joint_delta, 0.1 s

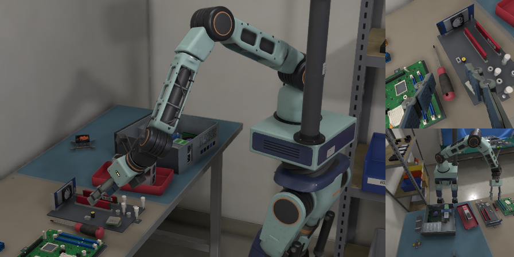R joints -66 56 17 90 -79 55 -46, 336 548 126, 68 5 -73, 3 -100 -4, 58. Torso joints 435. Base. Camera -775 1574 945, 56 -73 -38, -79 -61 0

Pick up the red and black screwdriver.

R478542480488443474510500 B500500500
